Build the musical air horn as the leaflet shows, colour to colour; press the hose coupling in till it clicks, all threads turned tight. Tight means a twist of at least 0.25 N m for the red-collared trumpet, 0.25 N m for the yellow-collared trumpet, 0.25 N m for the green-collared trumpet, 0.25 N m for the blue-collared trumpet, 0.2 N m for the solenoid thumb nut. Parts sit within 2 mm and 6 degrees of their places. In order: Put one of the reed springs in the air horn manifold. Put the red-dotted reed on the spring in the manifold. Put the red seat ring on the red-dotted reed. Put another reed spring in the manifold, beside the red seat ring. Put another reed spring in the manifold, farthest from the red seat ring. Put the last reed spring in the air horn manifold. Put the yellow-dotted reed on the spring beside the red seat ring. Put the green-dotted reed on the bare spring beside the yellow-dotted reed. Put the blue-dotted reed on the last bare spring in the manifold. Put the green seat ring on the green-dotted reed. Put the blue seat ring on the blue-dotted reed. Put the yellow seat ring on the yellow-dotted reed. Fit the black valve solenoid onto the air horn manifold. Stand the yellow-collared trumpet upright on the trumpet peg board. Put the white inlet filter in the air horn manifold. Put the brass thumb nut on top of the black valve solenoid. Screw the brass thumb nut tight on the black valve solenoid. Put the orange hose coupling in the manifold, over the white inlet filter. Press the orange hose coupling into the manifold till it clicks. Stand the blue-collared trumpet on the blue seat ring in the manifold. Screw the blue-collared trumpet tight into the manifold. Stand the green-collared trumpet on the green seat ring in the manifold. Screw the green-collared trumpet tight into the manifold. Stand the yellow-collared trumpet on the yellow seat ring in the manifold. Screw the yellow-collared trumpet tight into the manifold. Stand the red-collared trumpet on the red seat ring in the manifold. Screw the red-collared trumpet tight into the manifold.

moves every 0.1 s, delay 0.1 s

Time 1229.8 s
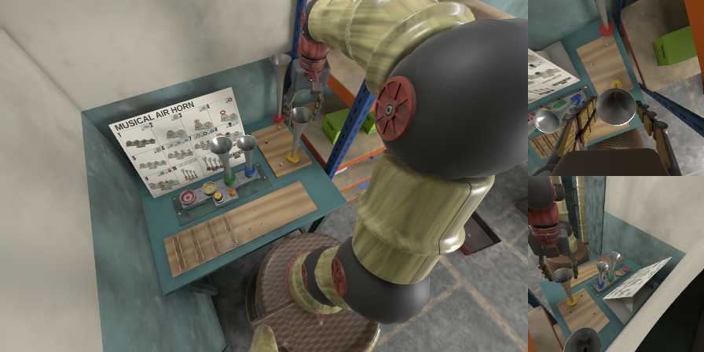C559 R531625383500600500600500509074e538527283

R500471498500499500500
R500472494500496500500
R499473489500491500500
R498477479500484500500
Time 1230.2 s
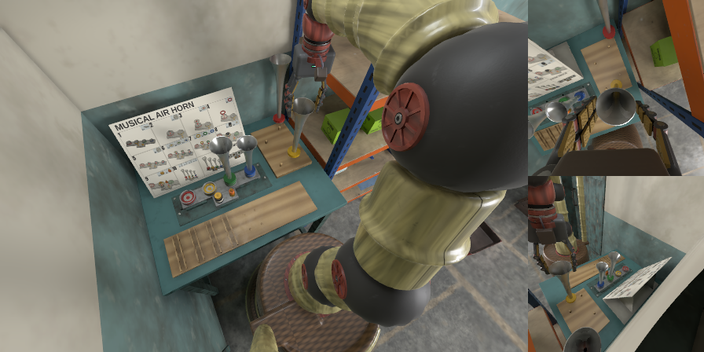C559 R530614382500600500599500513074e538526280

R497483467500475500500
R494490459500469500500
R490494458500466500500
R484497463499465499500
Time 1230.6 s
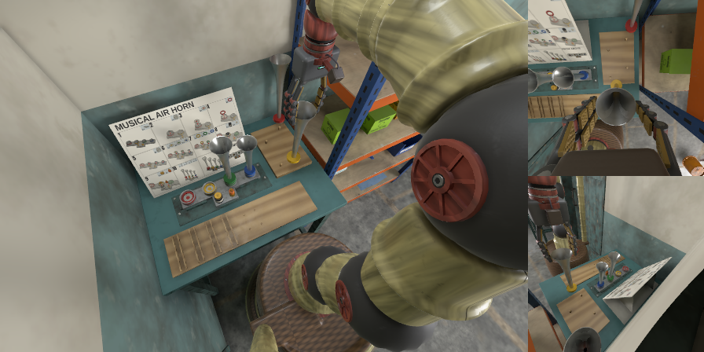C559 R528608368500600501587500549074e539525267

R478499468499465499500
R472499471499465500500
R469499473499465501500
R466498476499464501500
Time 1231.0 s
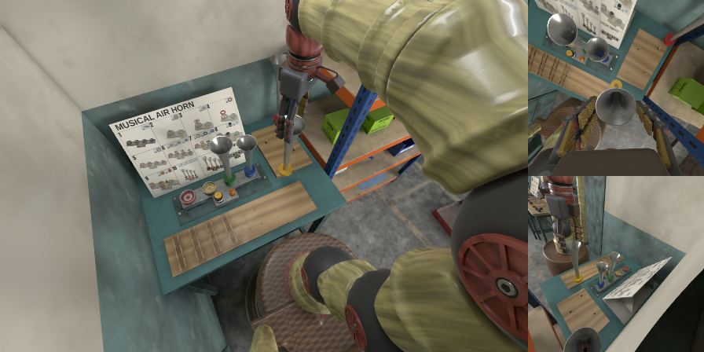C559 R520608357501600501558499582074e542525256

R462498478499464501500
R460498479499465501500
R460499479499465501500
R460499480500465501500
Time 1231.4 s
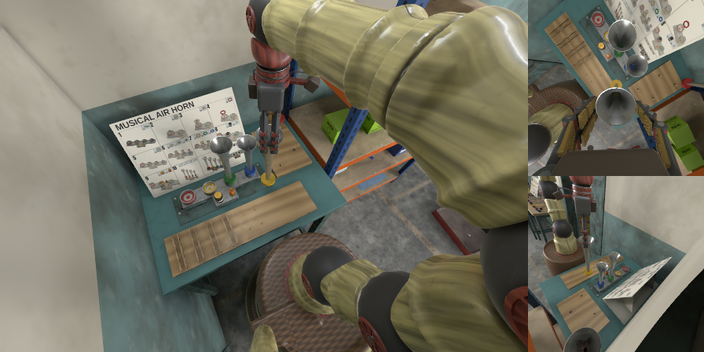C559 R503608346501600500504500600074e545526253

R460499480500465501500
R460498481499464501500
R460498483499464501500
R460498487499465501500
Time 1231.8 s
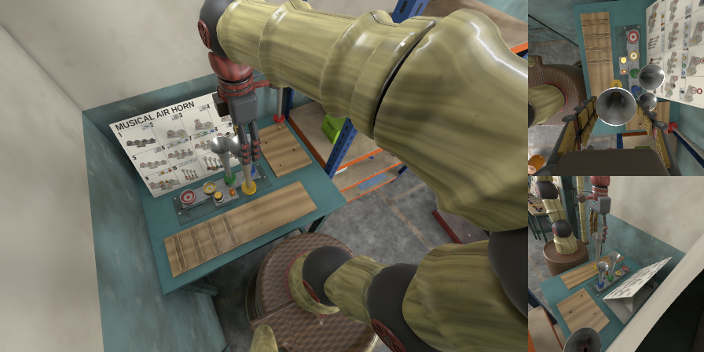C559 R486608339501600500454500589074e547525255

R461499491499465501500
R462499497499465501500
R462499503500465501500
R462499510500465502500
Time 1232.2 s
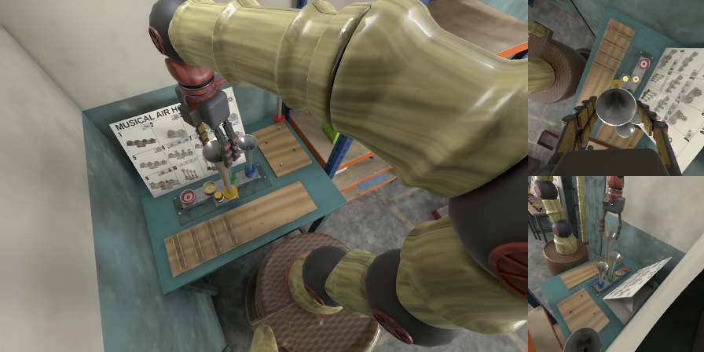C559 R470608336501600500416501555074e544525262

R463500518500465501500
R467501521500467501500
R473503520500472501500
R480504514500479501500
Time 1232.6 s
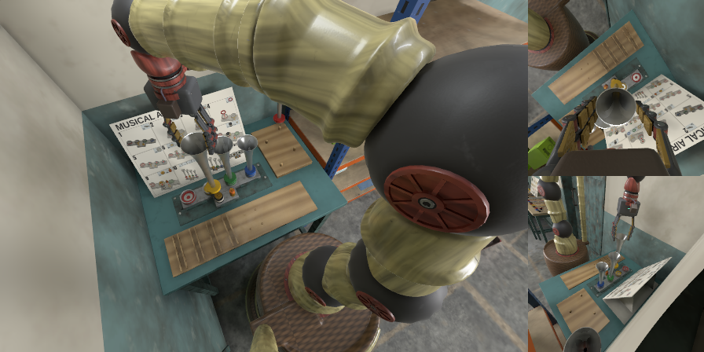C559 R455609343501600499400501509074e533525273

R487504509501486501500
R492506505501492501500
R496509503500495501500
R499512502
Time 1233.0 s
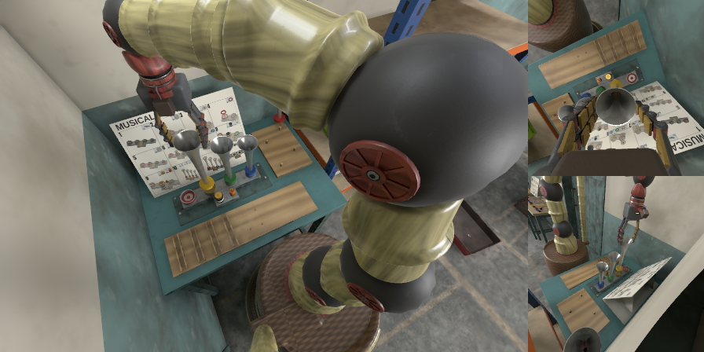C559 R450612347500600500401500490074e527526278

R501512501500499500500
R501508500
hold
hold
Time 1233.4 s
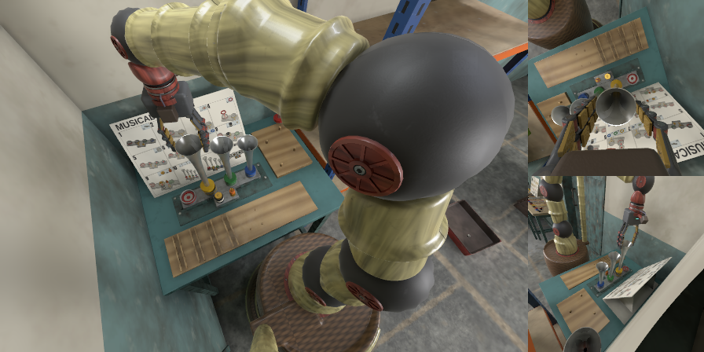C559 R449617347501600500401500488074e526526279

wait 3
R502498500
R503497500
hold
hold
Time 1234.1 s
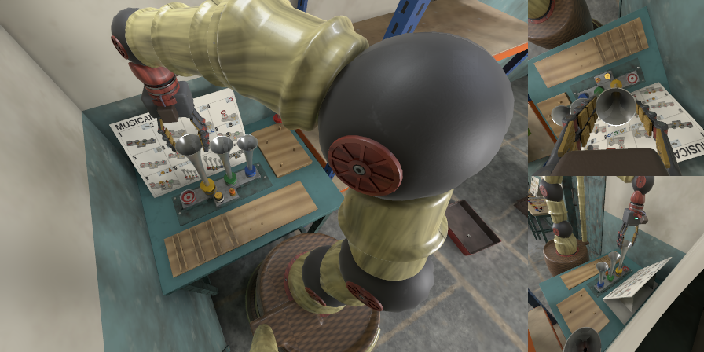C559 R450617347500600500401500488074e526526279

hold
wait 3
R502502501
R502505502
R502506502
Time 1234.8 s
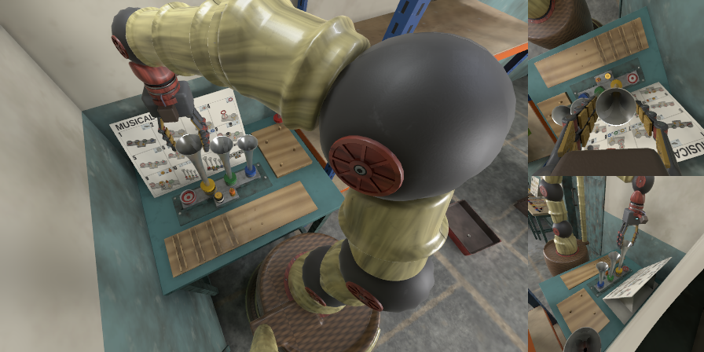C559 R450617347500600500401500488074e526526279

R502504501
R502503499
R502503499
hold
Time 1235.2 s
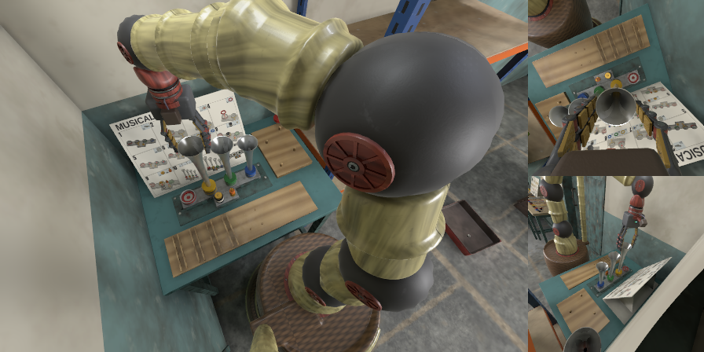C559 R450620348500600500401500488074e525527280

hold
R503501500500525501500
R504501499500549501500
R505501499500561501500
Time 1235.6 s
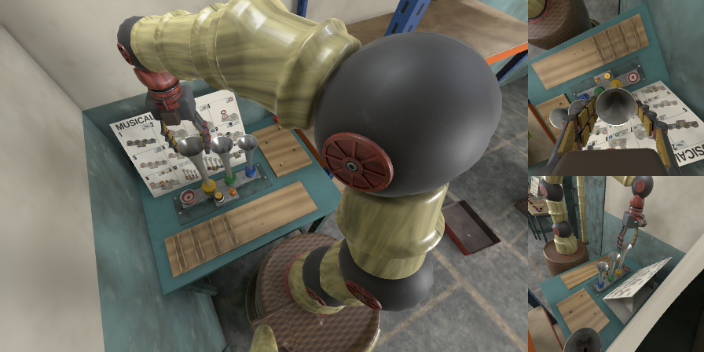C559 R450620348501600500400501500074e525527280

R505501499500562501500
R505501499500562500500
R505500498500561500500
R505500498500561500500
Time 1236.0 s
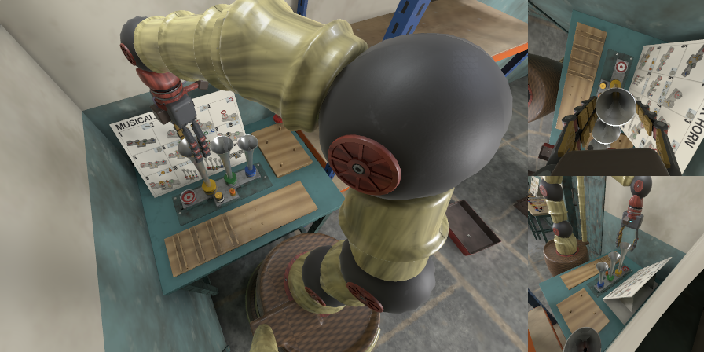C559 R451620348500600500437500577074e526527279

R505500497499562500500
R504500497499562500500
R504500497499562500500
R503500497499562500500
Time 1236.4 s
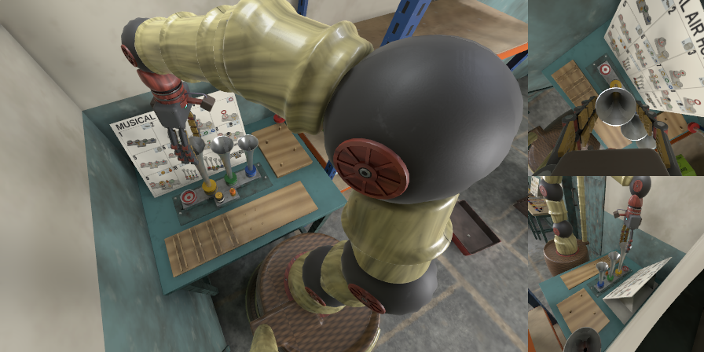C559 R451620347500600500520500598074e527527279

R503500497499562500500
R502500497499562500500
R502500497499562501500
R502500498499562501500
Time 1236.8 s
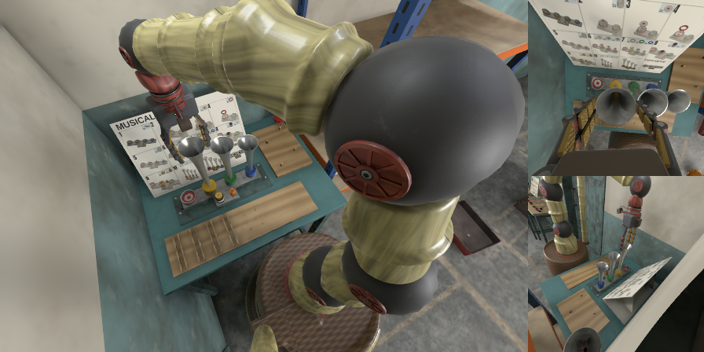C559 R451620346500600501589499547074e527527278

R501500498499562501500
R501501499499561501500
R500501499500561501500
R500501499500562500500
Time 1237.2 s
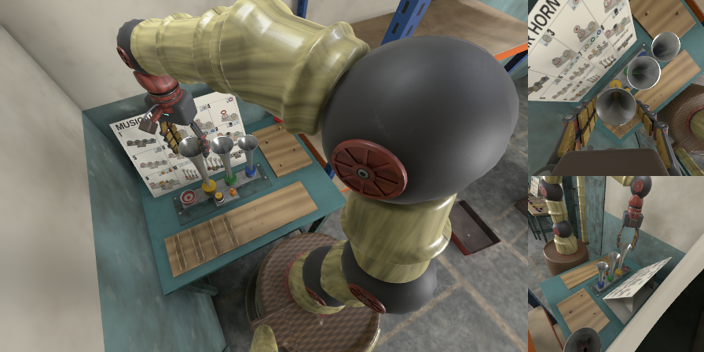C559 R450620346500600500592500461074e526527279

R501500500500562500500
R501500500500562501500
R501500501500562501500
R502500501500562500500
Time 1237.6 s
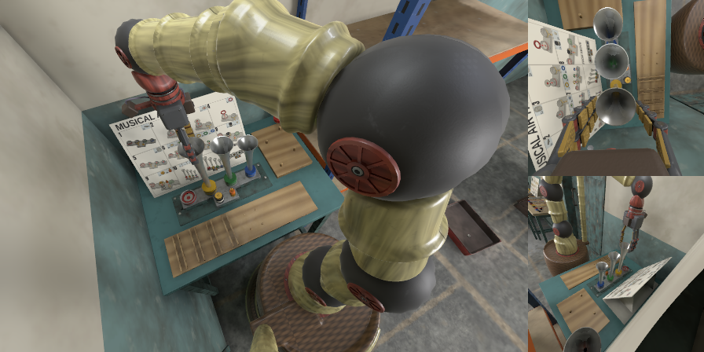C559 R449620346500600500539500408074e526527279

R502500501500558500500
R502500500500537500500
R502500499500515500500
hold
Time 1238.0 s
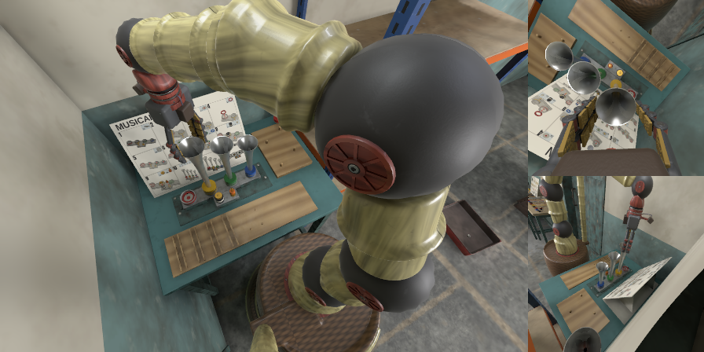C559 R449620347500600500455500411074e525527279

hold
R502501499500500500510
R502501499500500500509
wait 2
R501500499
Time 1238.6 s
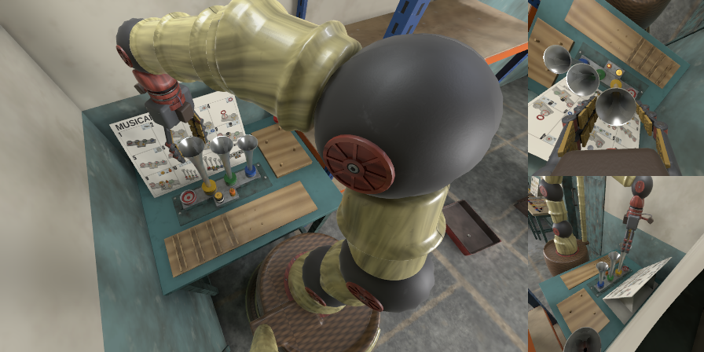C559 R449621347500600500453500412075e525527280

hold
R502498499500496500500
R504498499500475500500
R505498498500453500500
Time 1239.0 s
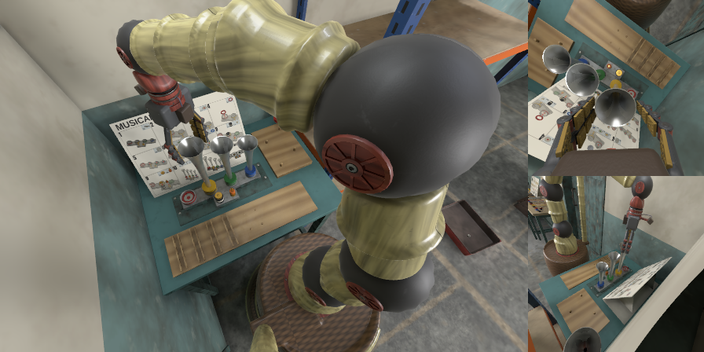C559 R449621347500600500454500411083e525527280

R504498498500442500500
R503498499500440500500
R502498500500439500500
R501498500500439500500
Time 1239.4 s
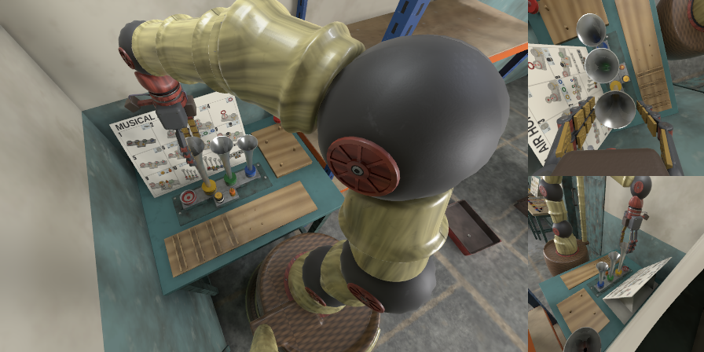C559 R450621347500600500528500404083e525527279

R501498499500439500500
R502499499500439501500
R502499500500440501500
R502498500501440500500
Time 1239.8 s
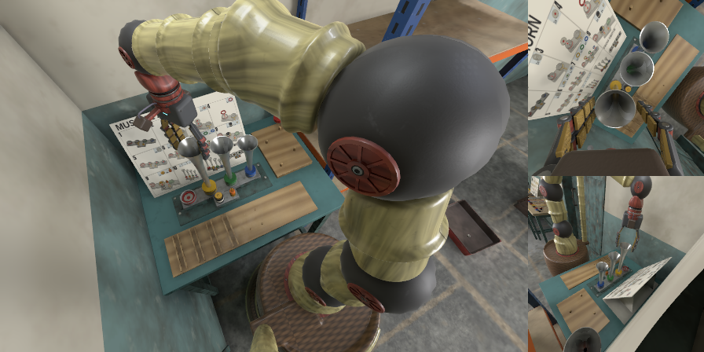C559 R450621347500600500592500461083e526527279

R501498500501439500500
R501498499500439500500
R502498499500440500500
R502498500501440500500
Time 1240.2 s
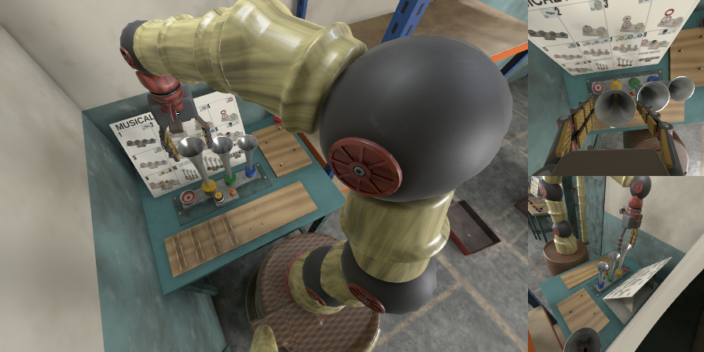C559 R450621347500600500589500546083e526527279

R502499500501439500500
R501499499500439500500
R501499499500440500500
R501498500501440500500
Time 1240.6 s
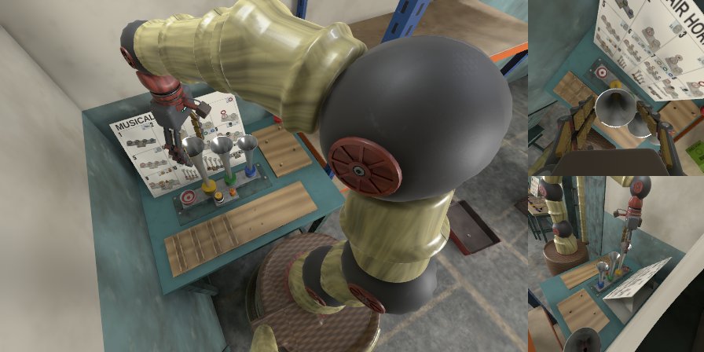C559 R450621347500600500521500598083e526527279

R502498499501439500500
R502498499500439500500
R501498499500440500500
R501498500500444500500
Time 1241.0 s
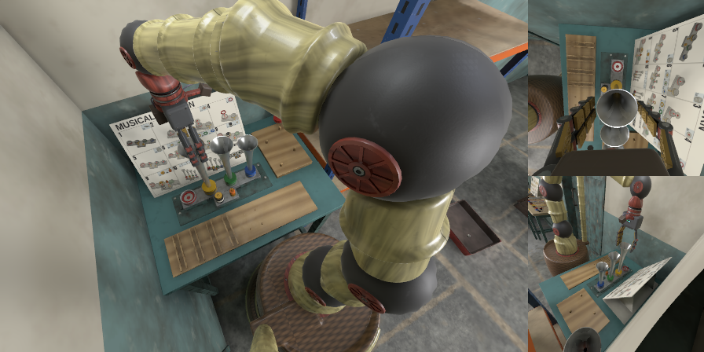C559 R450621347500600500438500578083e526527279

R501499499501464500500
R501499499500486500500
hold
hold
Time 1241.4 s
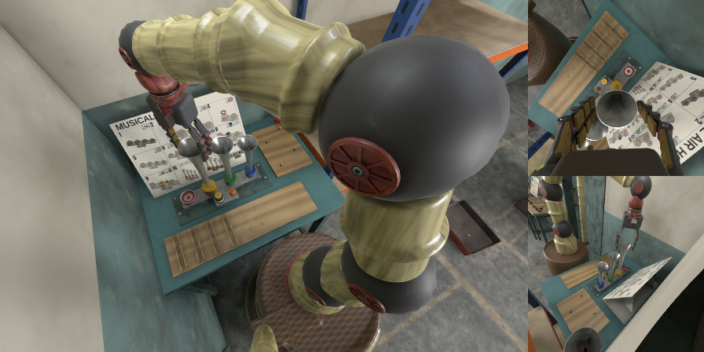C559 R450621347501600500406501535083e525527279

R502498500500501500487
hold
hold
hold
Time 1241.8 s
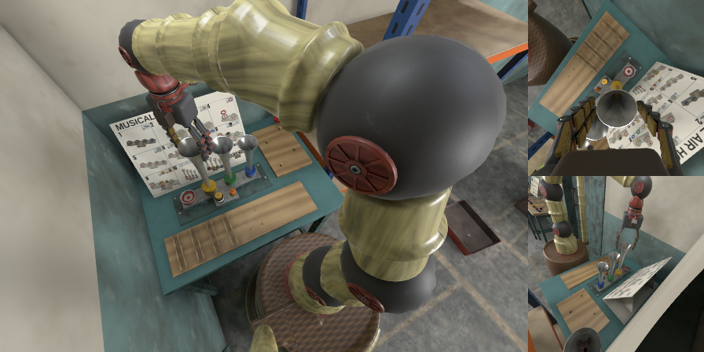C559 R450621347501600499407501535083e525527279

hold
hold
hold
hold
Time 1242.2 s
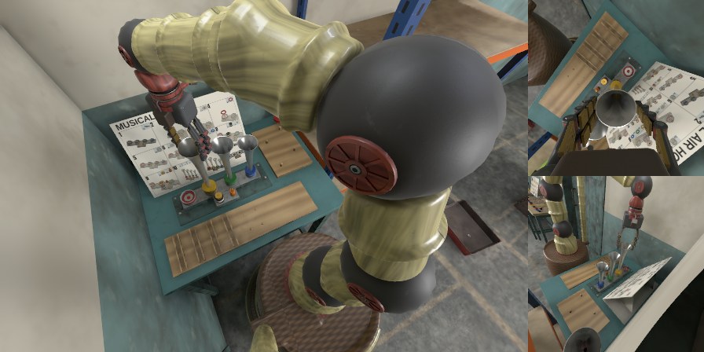C559 R450621347500600500407501536074e526527279

R503499499500504500500
R503499499500524500500
R503500499500546500500
R503500499500558500500
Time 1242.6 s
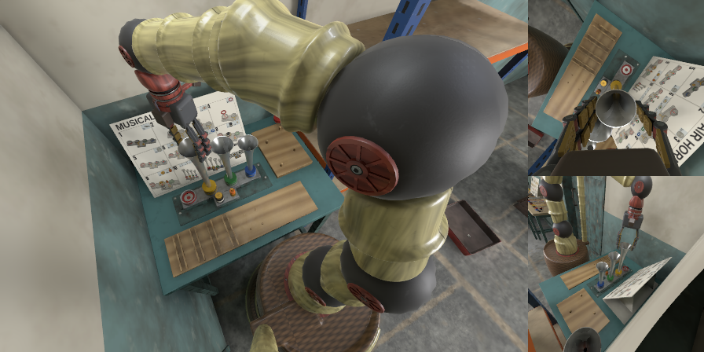C559 R450621347500600500417501555074e526527279

R502500499500561500500
R502500499500562500500
R502499499500561500500
R502499499500561500500
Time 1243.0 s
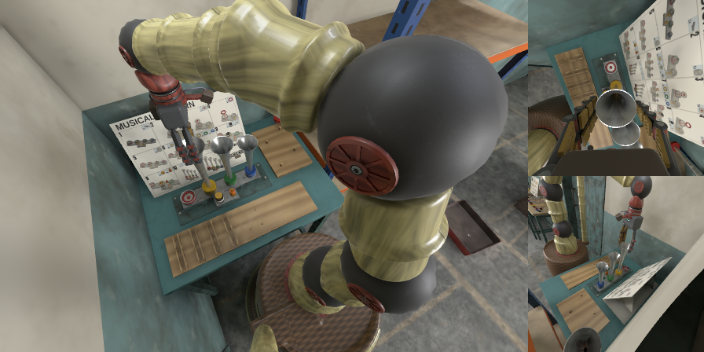C559 R450621347500600500489500599074e526527279

R502499499500561500500
R503499499500562500500
R503499499500561500500
R503499499500561500500
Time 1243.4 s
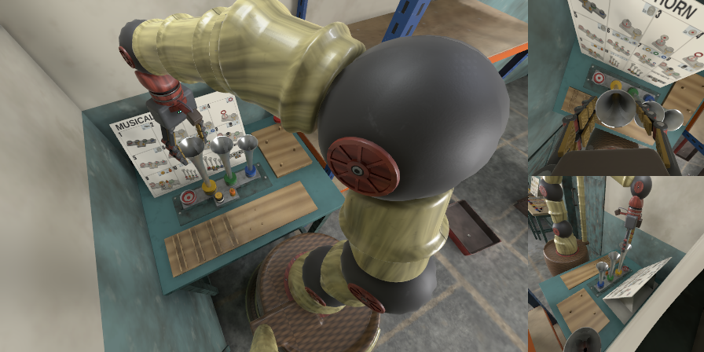C559 R450621347500600500570500572074e526527279

R503499499500561500500
R503499499500561500500
R503499499500561500500
R503499499500562500500
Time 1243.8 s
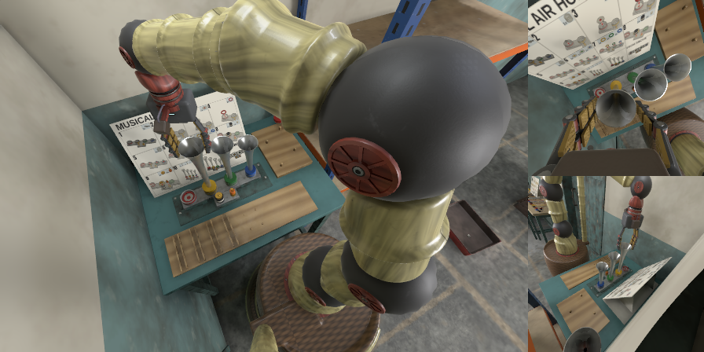C559 R450621347500600500600500493074e526527279

R503499499500562500500
R503499499500561500500
R503499499500561500500
R503499499500561500500
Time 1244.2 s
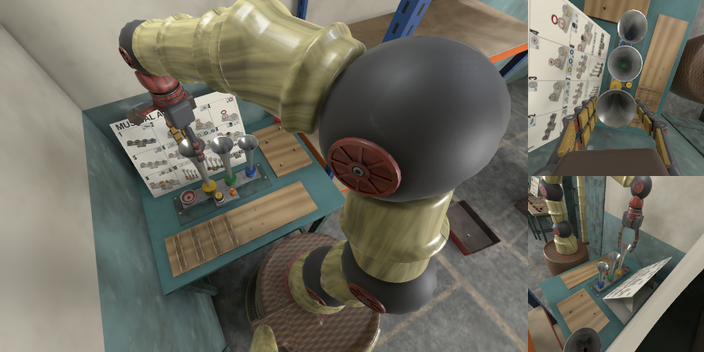C559 R450621347500600500558500418074e526527279

R503499499500561500500
R503499499500561500500
R503499499500557500500
R503499499500537500500
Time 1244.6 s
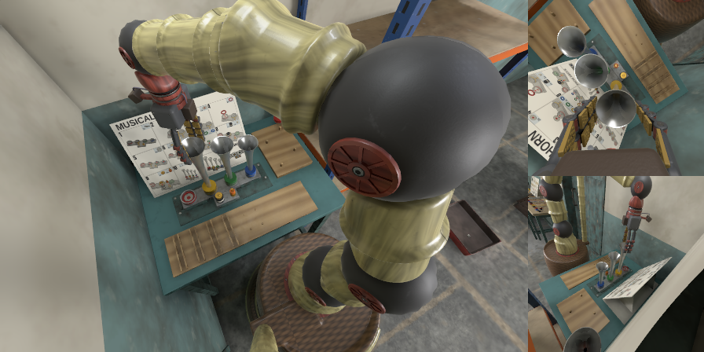C559 R450621347500600500475500403073e526527279

R503499499500515500500
hold
hold
R503499499500500500510
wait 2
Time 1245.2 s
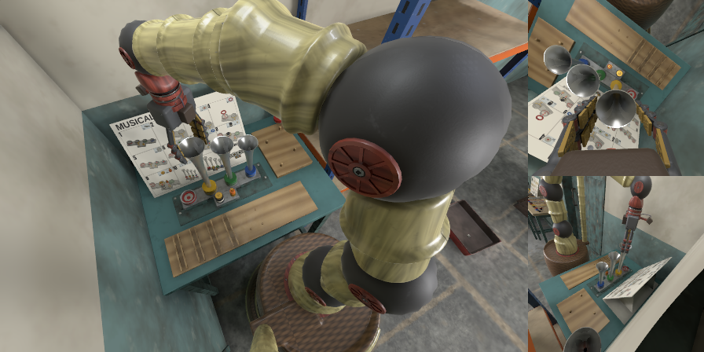C559 R450621347500600500454500411073e526527279

hold
hold
hold
R501499499500496500500
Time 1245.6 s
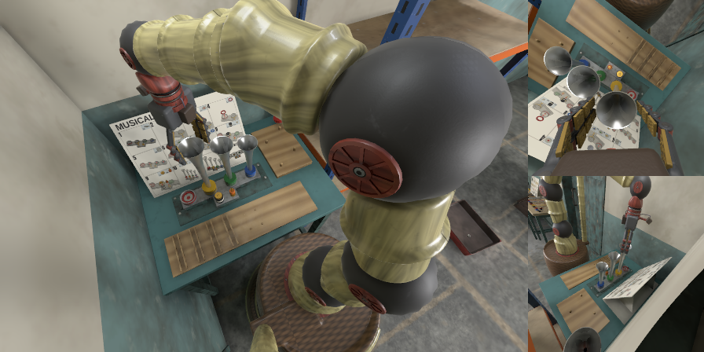C559 R450621347500600500454500411084e526527279

R500499499500476500500
R501499500500454500500
R501498500500442500500
R501498500500439500500
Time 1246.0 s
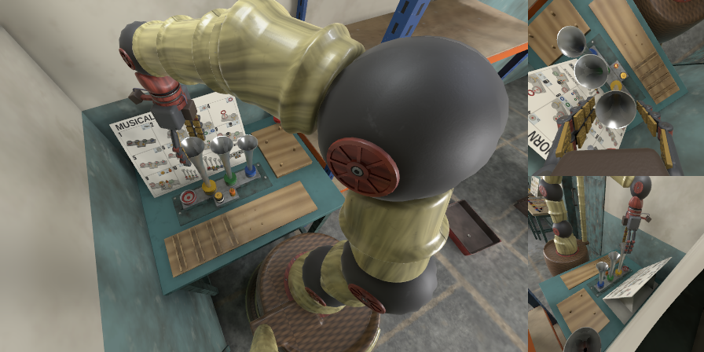C559 R450621347500600500496500400084e526527279

R501498499500439500500
R502498499500440500500
R502498499500440500500
R502499500500440500500
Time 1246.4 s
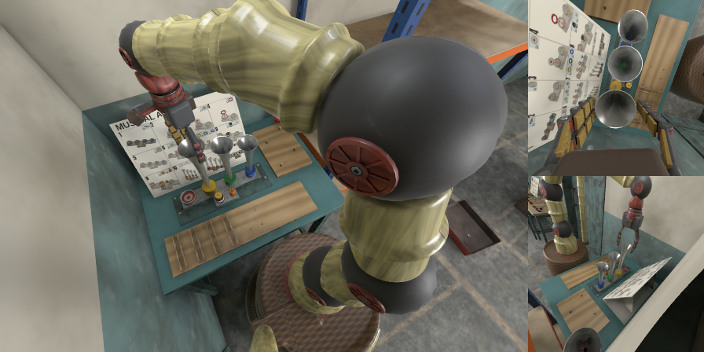C559 R450621347500600500574500433084e526527279

R501499500501439500500
R501499500500439500500
R502498499500440500500
R502498499500440500500
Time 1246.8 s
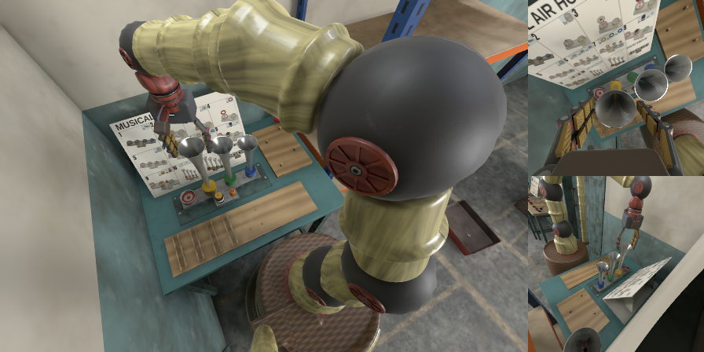C559 R450621347500600500599500515084e525527279

R502498499500440500500
R501498499500440500500
R501499500501440500500
R501499500501439500500
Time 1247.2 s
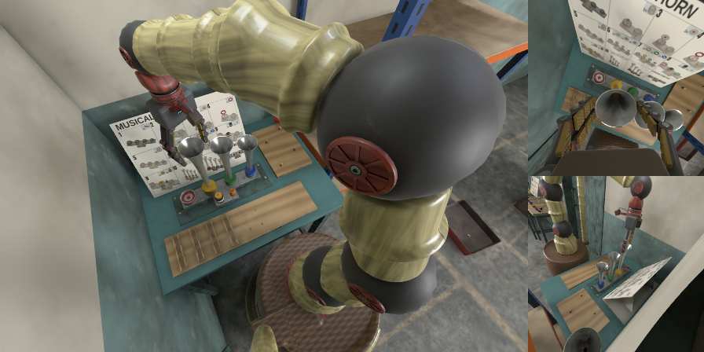C559 R450621347500600500552500585084e525527279

R502498499500439500500
R502498499500440500500
R501498500500440500500
R501499500500440500500
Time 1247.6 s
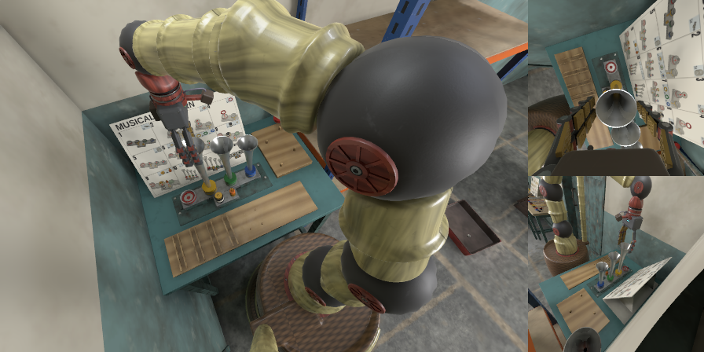C559 R450621347500600500467500595084e525527279

R501499499500440500500
R502499499500444500500
R502498499500464501500
R501498499500486501500
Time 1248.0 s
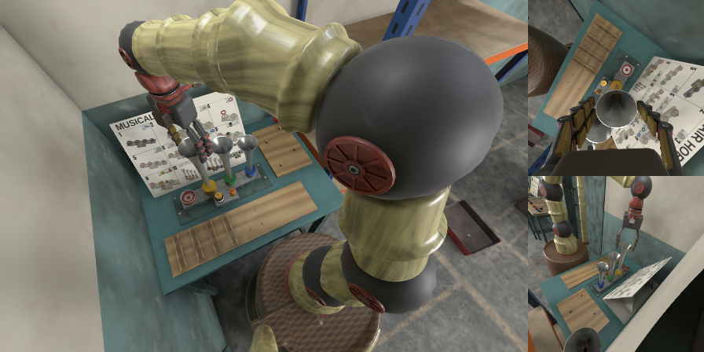C559 R450621347501600500409501540084e525527279

hold
hold
R502498500500500500487
hold
hold
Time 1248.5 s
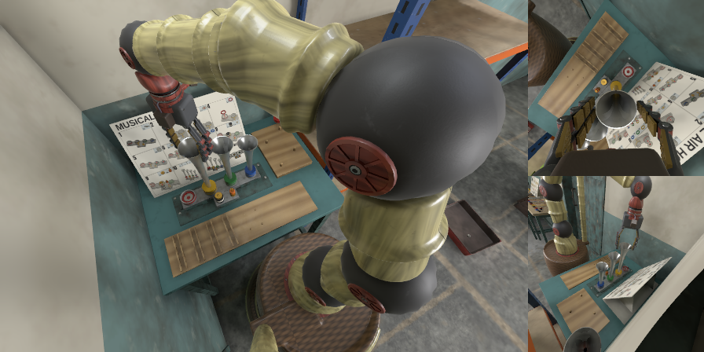C559 R450621347500600499407500535084e525527279

hold
hold
hold
hold
hold
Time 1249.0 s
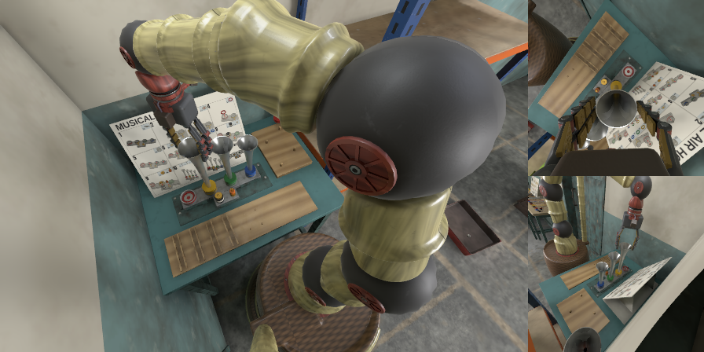C559 R450621347500600499406500535081e525527279

hold
hold
R502499499500504500500
R502499499500525500500
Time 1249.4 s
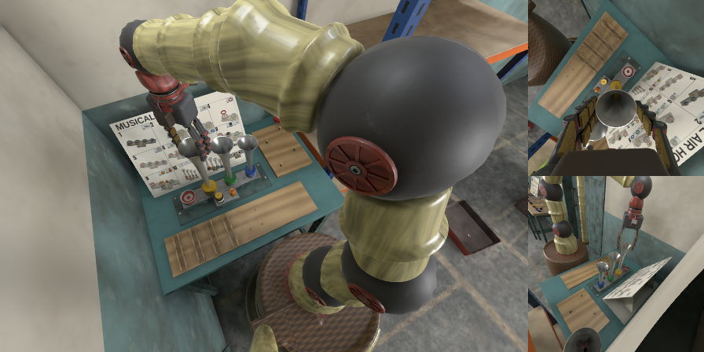C559 R450621347500600499407500536073e526527279

R502499499500547500500
R502499499500558500500
R502499499500560500500
R502499499500561500500
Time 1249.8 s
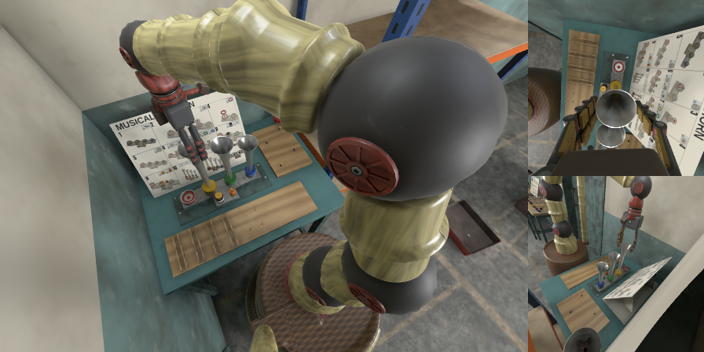C559 R450621347500600500448500586073e526527279

R502499499500561500500
R502499499500561500500
R502499499500561501500
R502499499500560501500
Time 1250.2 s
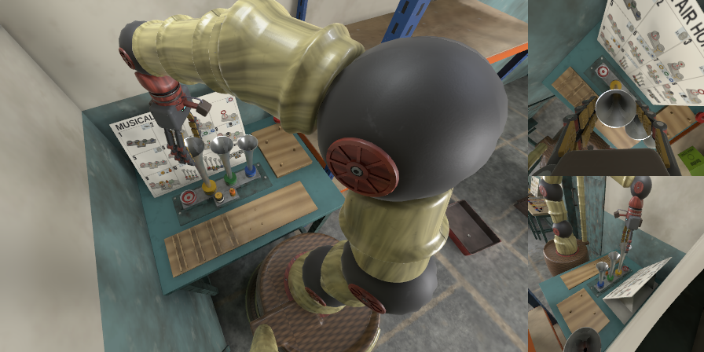C559 R450621347500600500533500594073e526527279

R502499500499560500500
R501499500499561500500
R501499500500561500500e497497503
R502499500500560500500
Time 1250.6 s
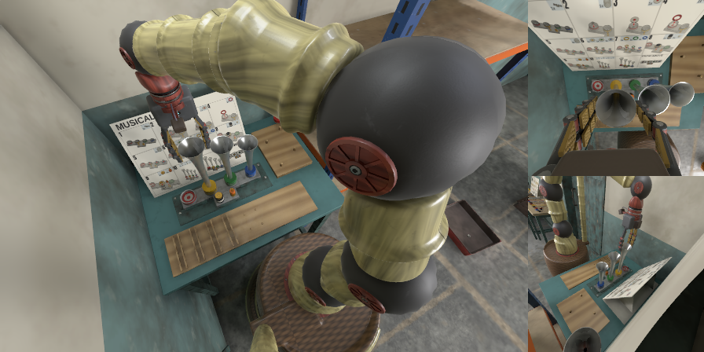C559 R450621347500600500594500534072e526527280

R502499500500560501500
R502499500500561501500
R502499500500561500500
R503499500500561500500
